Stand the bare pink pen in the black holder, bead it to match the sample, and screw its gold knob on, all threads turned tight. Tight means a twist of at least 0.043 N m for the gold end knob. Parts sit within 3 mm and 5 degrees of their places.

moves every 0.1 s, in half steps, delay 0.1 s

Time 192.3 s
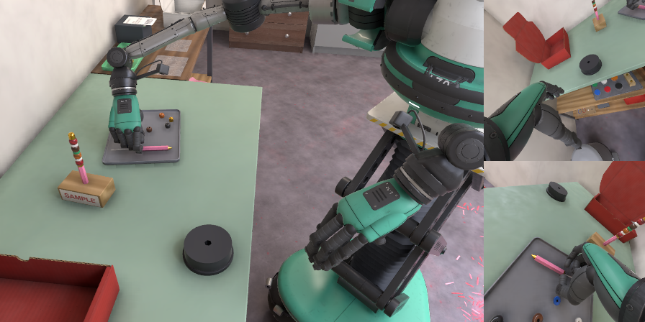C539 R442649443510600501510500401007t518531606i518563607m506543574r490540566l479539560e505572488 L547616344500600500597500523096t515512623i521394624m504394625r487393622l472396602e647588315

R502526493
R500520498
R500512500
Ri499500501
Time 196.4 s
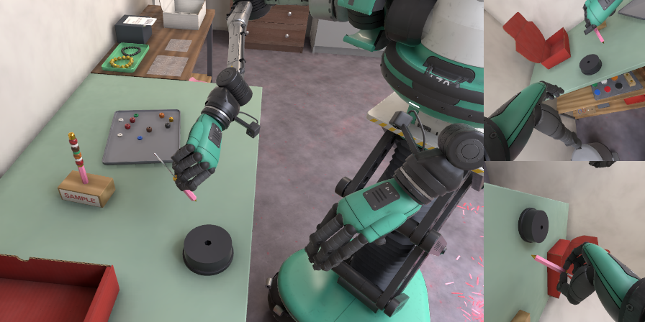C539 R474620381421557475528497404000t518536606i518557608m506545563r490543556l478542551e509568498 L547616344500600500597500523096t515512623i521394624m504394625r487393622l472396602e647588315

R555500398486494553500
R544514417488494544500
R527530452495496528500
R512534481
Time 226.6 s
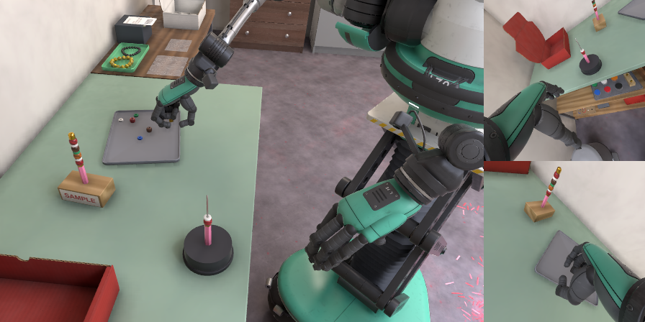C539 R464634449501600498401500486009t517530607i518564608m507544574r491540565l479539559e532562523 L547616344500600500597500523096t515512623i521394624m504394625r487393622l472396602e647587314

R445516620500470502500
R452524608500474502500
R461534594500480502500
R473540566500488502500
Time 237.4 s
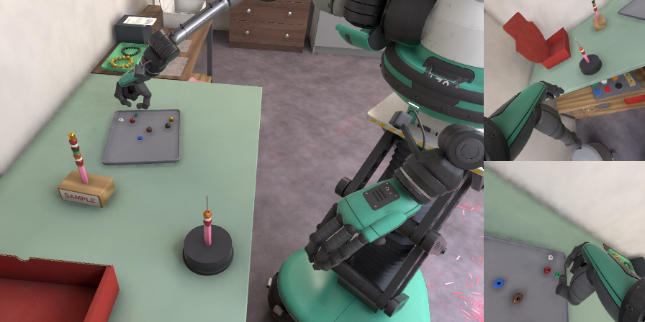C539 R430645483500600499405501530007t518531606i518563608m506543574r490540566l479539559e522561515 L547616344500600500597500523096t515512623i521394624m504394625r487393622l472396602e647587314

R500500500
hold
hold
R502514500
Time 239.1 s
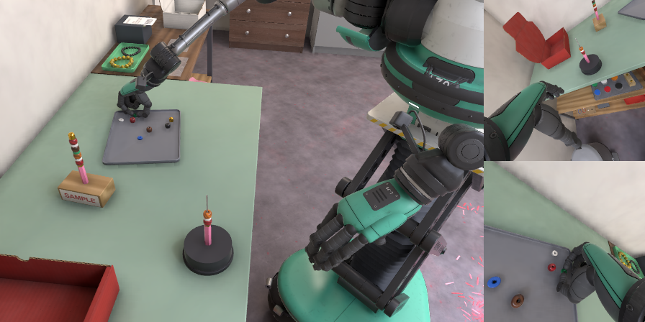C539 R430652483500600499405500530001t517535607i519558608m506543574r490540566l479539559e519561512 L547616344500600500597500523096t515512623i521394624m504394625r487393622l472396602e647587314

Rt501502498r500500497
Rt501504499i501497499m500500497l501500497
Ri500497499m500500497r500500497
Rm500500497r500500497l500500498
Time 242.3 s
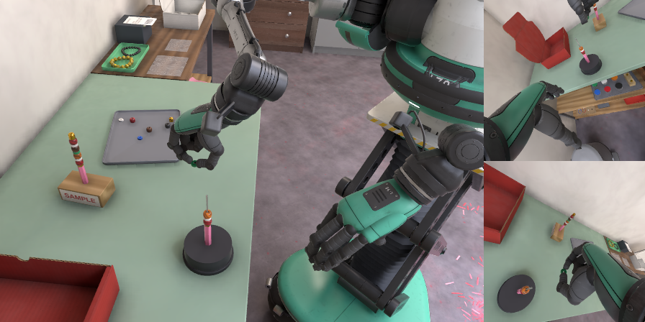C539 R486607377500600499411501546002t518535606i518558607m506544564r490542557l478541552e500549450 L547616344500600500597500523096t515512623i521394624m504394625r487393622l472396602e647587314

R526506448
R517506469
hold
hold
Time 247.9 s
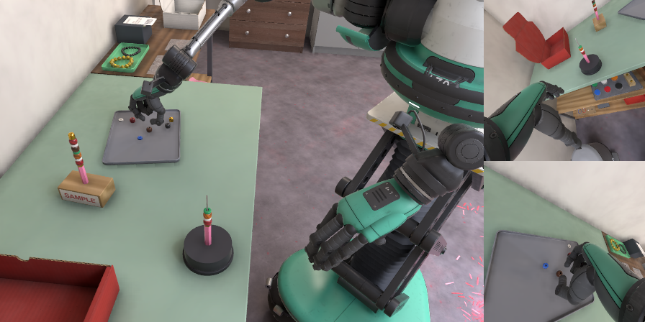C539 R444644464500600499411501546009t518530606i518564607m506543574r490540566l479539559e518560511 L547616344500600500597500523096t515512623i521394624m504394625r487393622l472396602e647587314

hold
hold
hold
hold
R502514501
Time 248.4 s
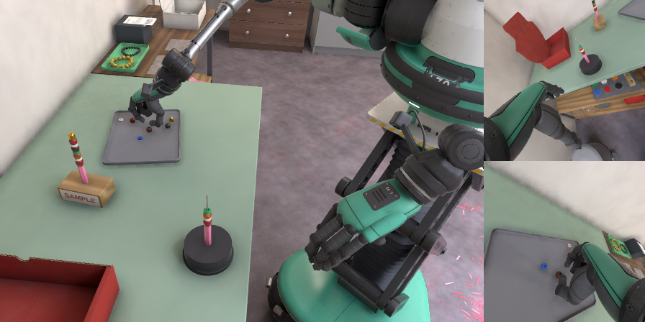C539 R443645464500600499411500546009t518530606i518564607m506543574r490540566l479539559e518560511 L547616344500600500597500523096t515512623i521394624m504394625r487393622l472396602e647587314

R505526503
R505532503
R502526500
R502518500
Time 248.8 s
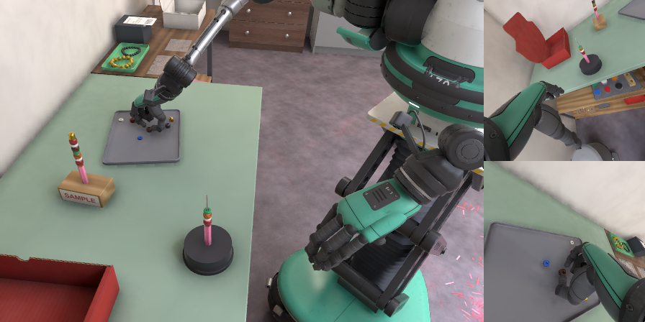C539 R444650465500600499411500546009t518530606i518564607m506543574r490540566l479539559e517561510 L547616344500600500597500523096t515512623i521394624m504394625r487393622l472396602e647587314

hold
R500500502500502500500
hold
hold
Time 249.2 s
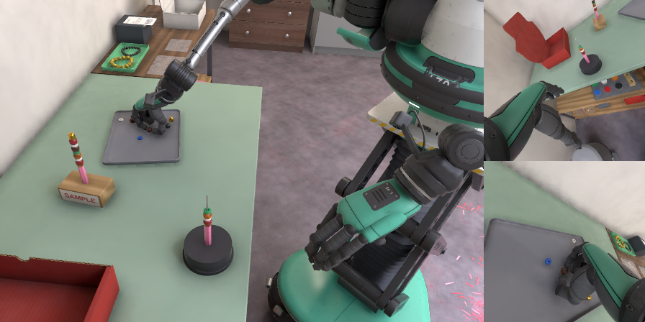C539 R444652465500600499412500547009t518530606i518564607m506543574r490540566l479539559e516561509 L547616344500600500597500523096t515512623i521394624m504394625r487393622l472396602e647587314

R500498498t500505500i501496500
hold
Ri501496500
Rt500501500i500498500
Rt500499499i500498499m500500499
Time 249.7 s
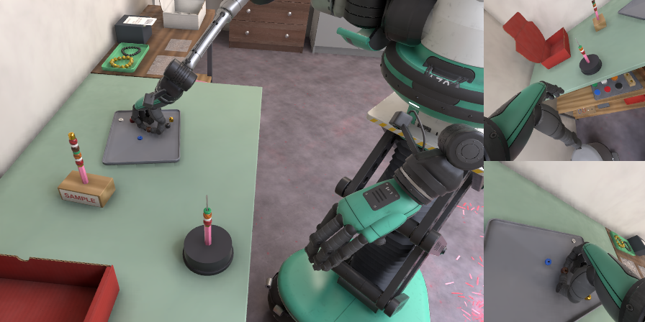C539 R444652465500600499412500547003t518534606i519561608m506543574r490540566l479539559e516561509 L547616344500600500597500523096t515512623i521394624m504394625r487393622l472396602e647587314

Rt500501498i500497498m500500497r500500497l501500498
hold
Rt500503499i500497499m500500497r500500497l501500497
Rm500500497r500500497
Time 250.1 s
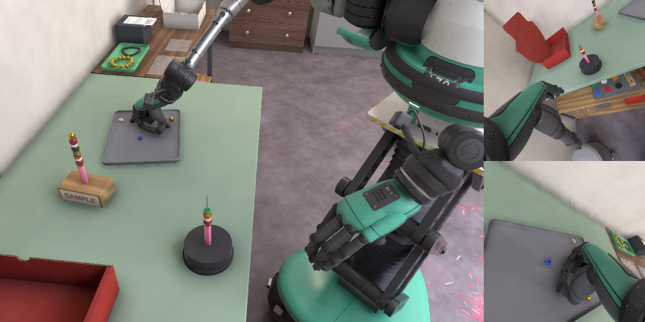C539 R444652465500600499412500547003t518533605i518560607m506543572r490540564l479539558e516561509 L547616344500600500597500523096t515512623i521394624m504394625r487393622l472396602e647587314

Rm500500497r500500497l500500497
Rt500503499i500497499m500500497r500500497
R500496500m500500497l500501498
R500482500i501496499m500500497r500501498
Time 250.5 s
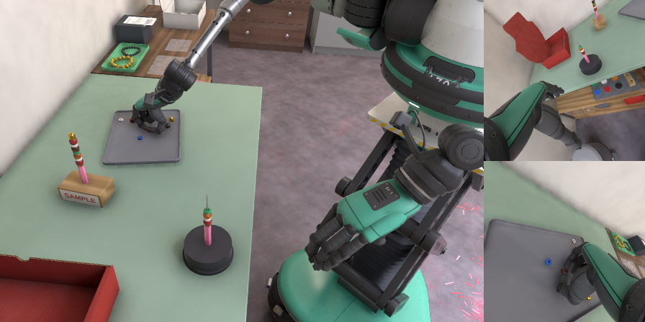C539 R444652465500600499412500547003t518534606i518559607m506543568r490540560l479539555e516561509 L547616344500600500597500523096t515512623i521394624m504394625r487393622l472396602e647587314

R501464498
R509446485t501504499m500501498l500501499
R518438465r499501499
R532440430
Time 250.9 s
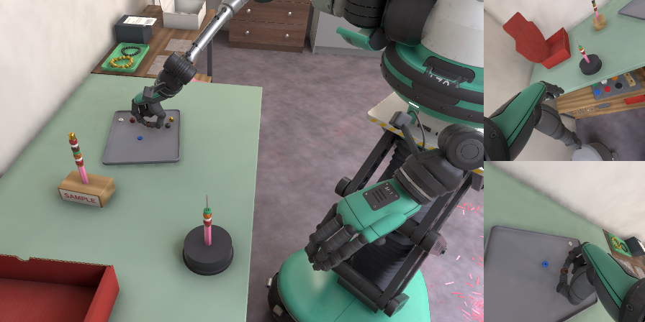C539 R445644463500600499412500547003t518534606i519559608m506544565r490541558l479540553e518560511 L547616344500600500597500523096t515512623i521394624m504394625r487393622l472396602e647587314

R546446400
R554452382
R557454379
R559454381e453486435
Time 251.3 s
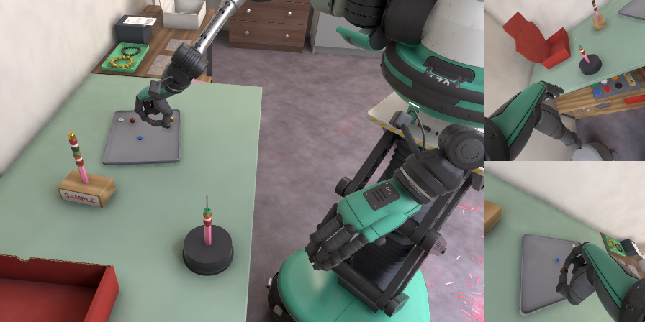C539 R453634447499600499412500547003t518534606i519559608m506545564r490541558l478541553e514560507 L547616344500600500597500523096t515512623i521394624m504394625r487393622l472396602e647587314

R557454381e452482423
R555452381e455480416
R557454381e459486409
R557452381e465484399
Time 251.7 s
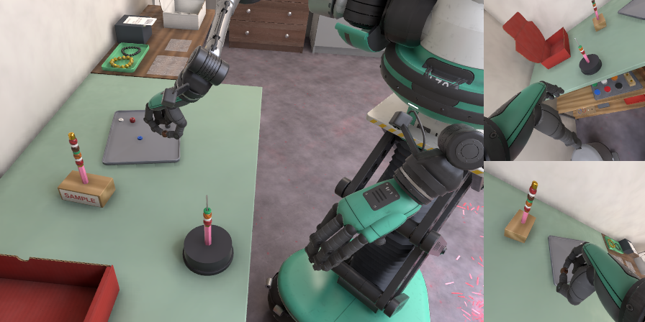C539 R464625423499600499412500547003t518534606i519559608m506545564r490541558l478541553e505557492 L547617344500600500597500523096t515512623i521394624m504394625r487393622l472396602e647587314

R557454381e471482396
R557452381e479480388
R556454383e487482388
R555452381e497480386
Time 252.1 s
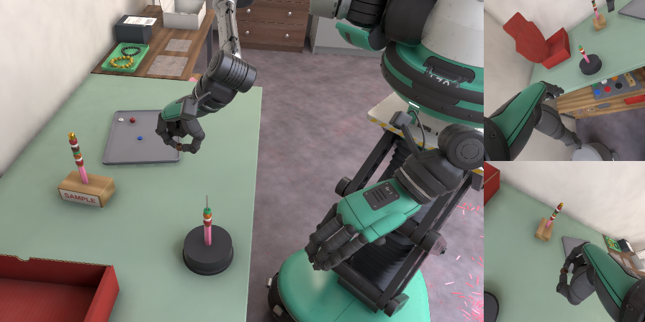C539 R476616399500600499412500547003t518534606i519559608m506545564r490541558l478541553e499553471 L547617344500600500597500523096t515512623i521394624m504394625r487393622l472396602e647587314

R555464388e505482387
R549476397e515472393
R542490411e519476411
R533502434
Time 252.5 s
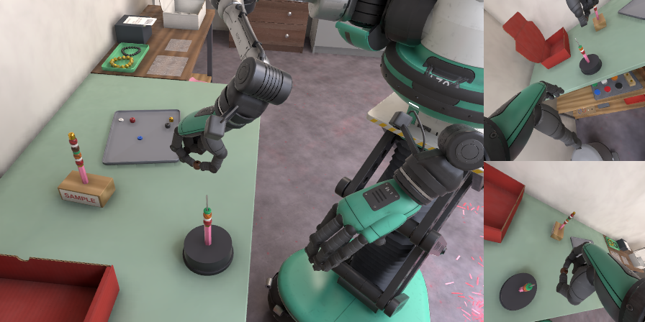C539 R487608376500600499412500547003t518534606i519559608m506545564r490541558l478541553e500549449 L547616343500600500597500523096t515512623i521394624m504394625r487393622l472396602e647587314

R522508455
R511506479
hold
hold
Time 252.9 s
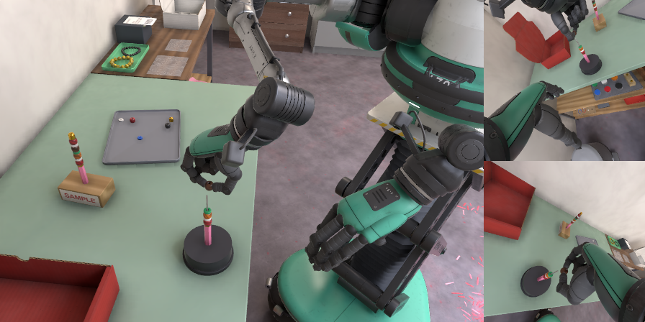C539 R492609366500600499412500547003t518534606i519559608m506545564r490541558l478541553e503548438 L547616343500600500597500523096t515512623i521394624m504394625r487393622l472396602e647587314

hold
hold
R493508496
R490518494
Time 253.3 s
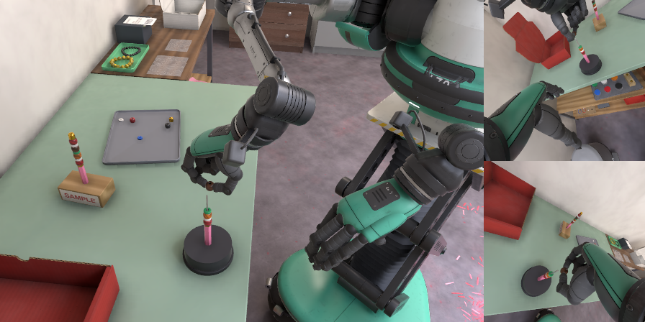C539 R492609366500600499412501547003t518534606i519559608m506545564r490541558l478541553e503548438 L547616344500600500597500523096t515512623i521394624m504394625r487393622l472396602e647587314

R493522496
R498520499
R500524500
R500534500
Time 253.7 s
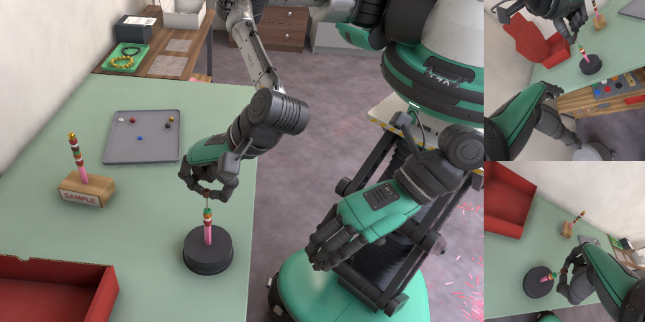C539 R491613365500600499412501547003t518534606i519559608m506545564r490541558l478541553e503550437 L547616343500600500597500523096t515512623i521394624m504394625r487393622l472396602e647587314

R502540500
R502536500
R502522500
R500508502
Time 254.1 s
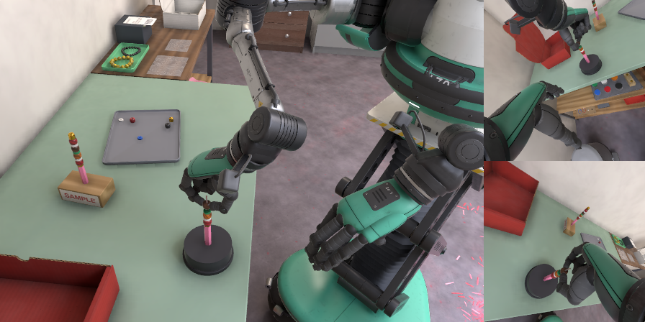C539 R491620365500600499412501547003t518534606i519559608m506545564r490541558l478541553e503554436 L547616344500600500597500523096t515512623i521394624m504394625r487393622l472396602e647587314

hold
hold
R500500500
Rt500502500i500498499
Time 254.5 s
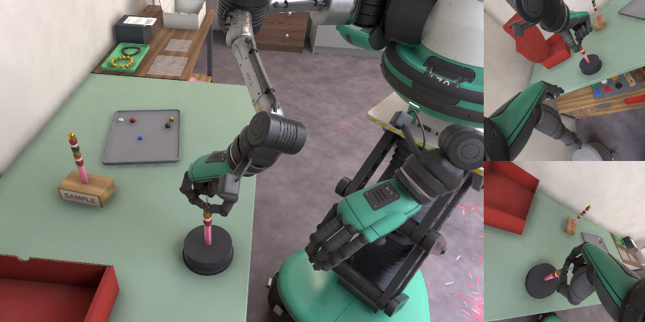C539 R491621365500600499412501547003t518534606i519559608m506545564r490541558l478541553e503554436 L547616344500600500597500523096t515512623i521394624m504394625r487393622l472396602e647587314

Rt500500501i500499500
Rt500499500i500501500
Rt500498500i500502500
Rt500498500i500503500
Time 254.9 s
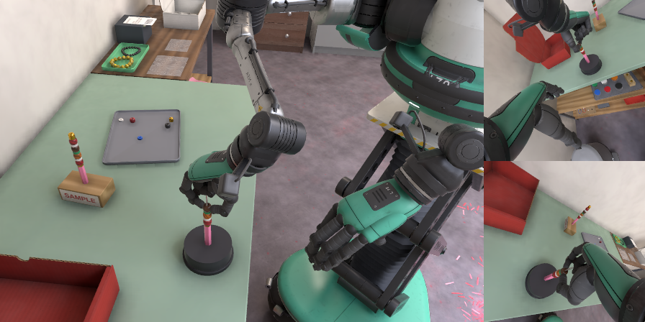C539 R491621365500600499412501547005t518533607i519560608m506545564r490541558l478541553e503554436 L547616344500600500597500523096t515512623i521394624m504394625r487393622l472396602e647587314

Rt500498500
Ri500502500m500500502r500500501l500500501
Rm500499505r500500503l501498503
R506498509i499501500m500500506r500500504
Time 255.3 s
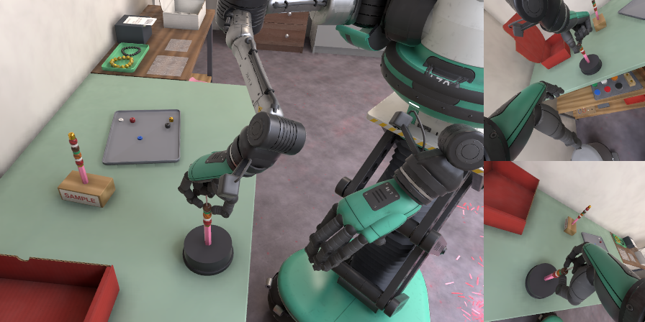C539 R491621365500600499412501547008t518530607i518563608m506544565r490541559l478541553e503554436 L547616344500600500597500523096t515512623i521394624m504394625r487393622l472396602e647587314

R514496523m500500506r500500504l501498503
R519494545m500500505r500501503l500500502e489486538
R521492561500502500500r500500502l500500502
R502498578500508500500r500500502
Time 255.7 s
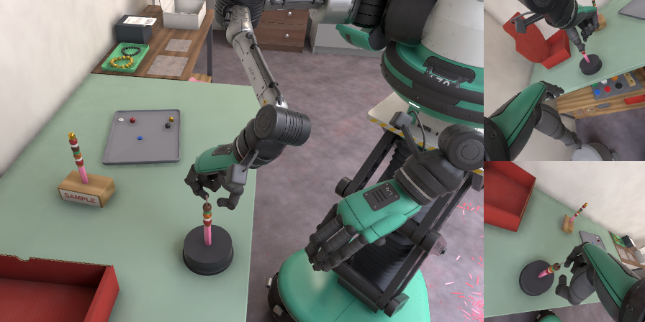C539 R494620371500600499412501547008t518530607i518564608m506544573r490541563l479539557e502554440 L547616343500600500597500523096t515512623i521394624m504394625r487393622l472396602e647587314

R467508594500514500500l500500502
R434518609500520498500m500500501
R420522612501522498500r500499501e494504600
R416522613502524500500e500502595
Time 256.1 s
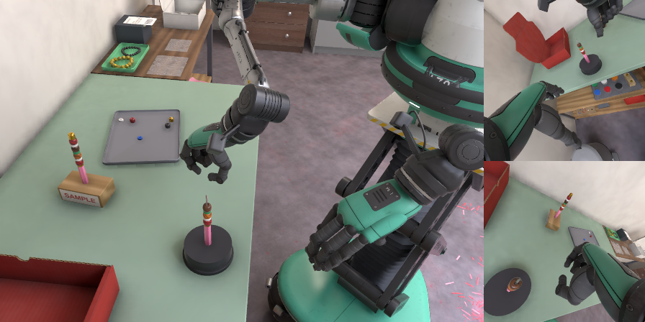C539 R486622390500600498417501556008t518530607i518564608m506544574r490541565l478539559e499554456 L547616343500600501597500523096t515512623i521394624m504394625r487393622l472396602e647587314

R416520611502524500500r500499501e507504587
R416520613500524500500e511510588
R416520613500524500500e515508579
R416524613500522502500e517512570
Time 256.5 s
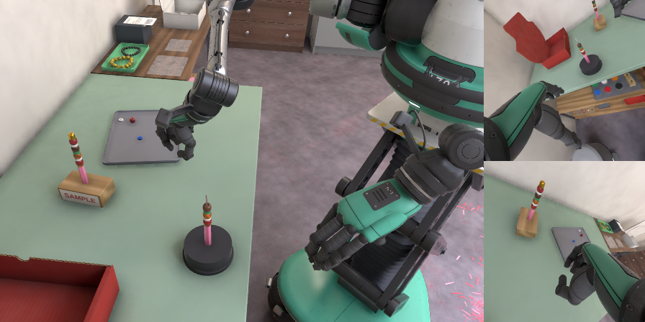C539 R469627413501600498427502569008t518530607i518564608m507544574r490540566l478539559e500555475 L547616343500600500597500523096t515512623i521394624m504394625r487393622l472396602e647587314

R414520612500522502500e519510561
R416522613502524500500e516508548
R416520613500524500500e513508536
R416520611500524502500
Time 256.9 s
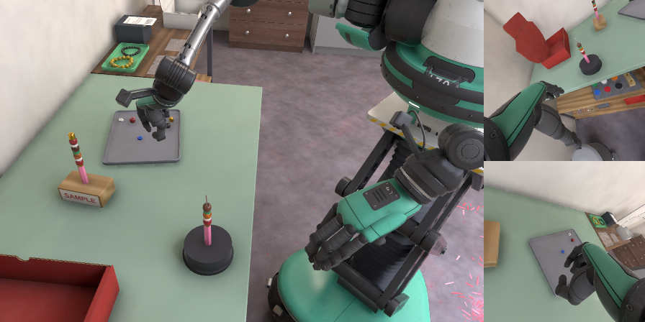C539 R450632438501600498441502581008t518530607i518564608m507544574r490540566l478539559e504557489 L547617344500600500597500523096t515512623i521394624m504394625r487393622l472396602e647587314

R416520611500522502500
R418522611500522502500
R418522611500522502500
R424528603500520502500
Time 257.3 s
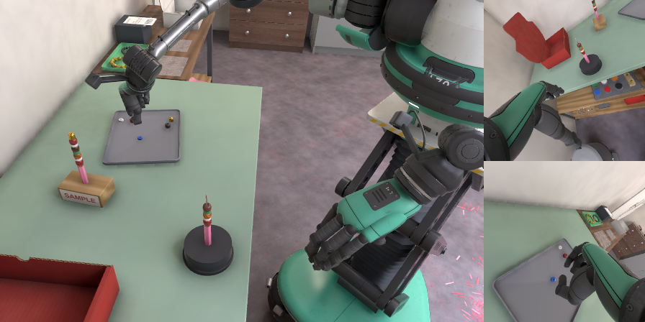C539 R435636458500600498453502588008t518530607i518564608m507544574r490540566l478539559e505559492 L547616344500600500597500523096t515512623i521394624m504394625r487393622l472396602e647587314

R435538588500516502500e487510470
R450542566500510502500e488514468
R469538541
R486530520
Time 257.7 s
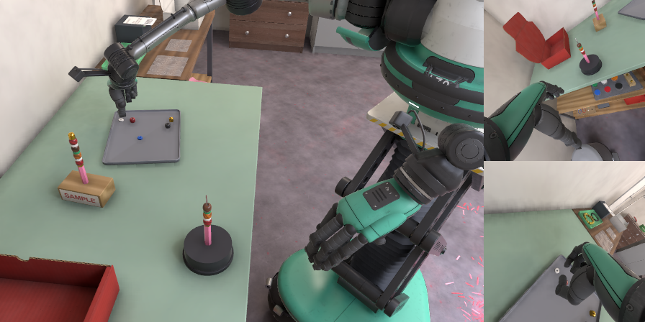C539 R422643475500600498462502592008t518530607i518564608m507544574r490540566l478539559e504561488 L547616344500600500597500523096t515512623i521394624m504394625r487393622l472396602e647587314

R495514505
hold
hold
R500498500500502500500
hold
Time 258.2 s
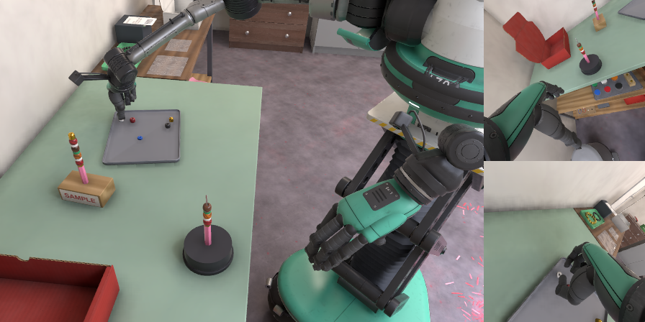C539 R421646476500600498462501592008t518530607i518564608m507544574r490540566l478539559e503563486 L547616344500600500597500523096t515512623i521394624m504394625r487393622l472396602e647587314

R502506500
R504518499
R504528499
R502528500
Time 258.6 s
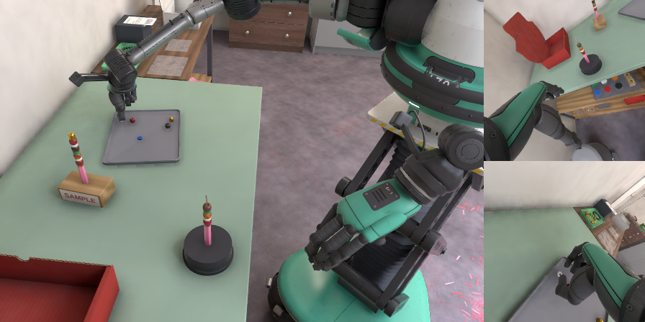C539 R422648476500600498463502593008t518530607i518564608m507544574r490540566l478539559e503564485 L547616344500600500597500523096t515512623i521394624m504394625r487393622l472396602e647587314

R500520498
R500510500
hold
hold
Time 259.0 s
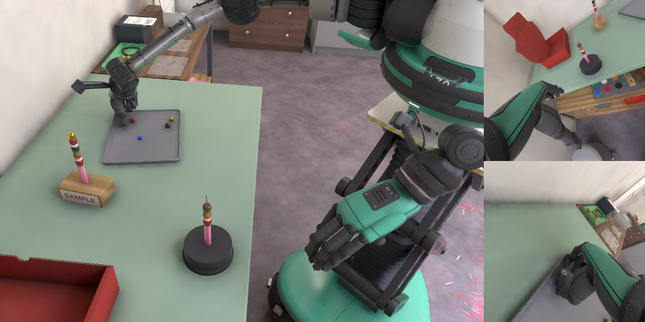C539 R422652476500600498463501593008t518530607i518563608m507544574r490540566l478539559e503566483 L547616344500600500597500523096t515512623i521394624m504394625r487393622l472396602e647587314

hold
Rt500505500i501495501
hold
hold
Rt500502500i500495500
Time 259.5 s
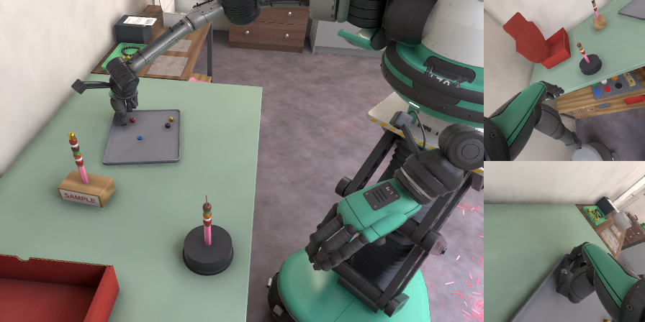C539 R422652476499600498463501593002t518534607i519559608m506544574r490540566l478539559e503566483 L547616344500600500597500523096t515512623i521394624m504394625r487393622l472396602e647587314

Rt500498499i500498499
Rt500501498i500497498m500500497r500501498l501501498
Rr500500497
Rt500504498i500497499m500500497r500500497l501500497
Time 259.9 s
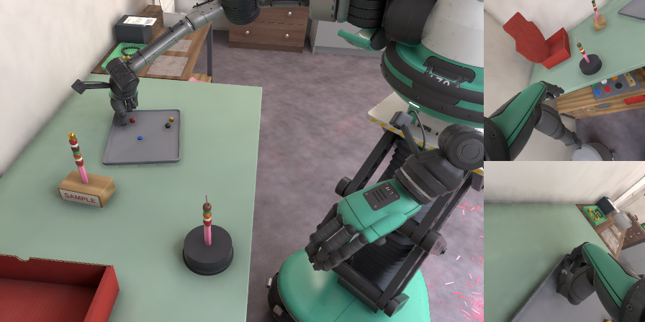C539 R422652476499600498463501593002t517533606i519557607m507544573r490540565l479539558e503566483 L547616344500600500597500523096t515512623i521394624m504394625r487393622l472396602e647587314

Rm500500497r500500497l500500498
Rm500500497r500500497l500500498
Rm500500497r500500497l500500498
R500498500m500500497r500500497l501501498
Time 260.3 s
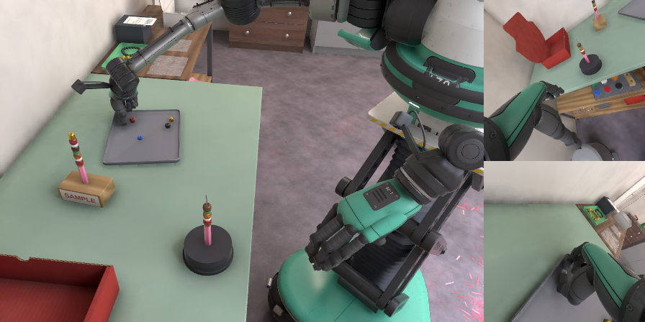C539 R422652476499600498463501593002t517534606i518558607m507544569r490540561l479539555e503566483 L547616344500600500597500523096t515512623i521394624m504394625r487393622l472396602e647587314

R500484500
R501468498t501503499i501496499m500500497r500501498l500501498
R507448488500498500500
R520440471500494500500
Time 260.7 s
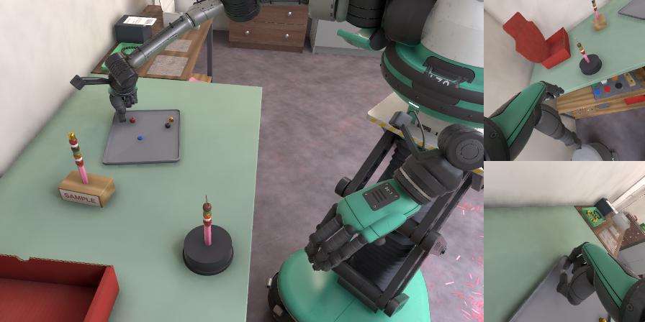C539 R422648476500600498463501593001t518534606i519557608m507544565r490541558l479541553e503564485 L547616344500600500597500523096t515512623i521394624m504394625r487393622l472396602e647587314

R537442442500488500500m500501499r499501499
R555454413502482500500
R565460396501480498500e505480511
R568462391500478498500e500480502
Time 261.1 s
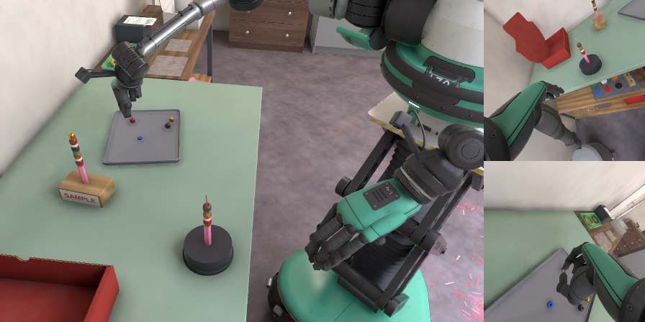C539 R432636460500600499452501588002t518534606i519557608m507545564r490542557l478541552e505559491 L547616344500600500597500523096t515512623i521394624m504394625r487393622l472396602e647587314

R568462391500478498500
R568462391500478500500
R568462391500480498500
R568462391500480498500
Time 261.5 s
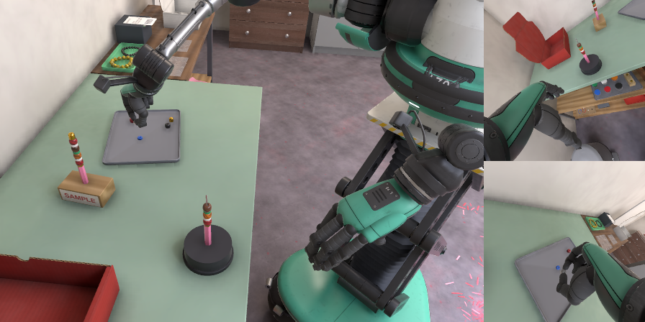C539 R444629441499600499441500581002t518534606i519557608m507545564r490542557l478541552e504557490 L547616344500600500597500523096t515512623i521394624m504394625r487393622l472396602e647587314

R568462391500478498500e485480456
R568462391500478498500
R568460391500478498500
R570464392500480500500
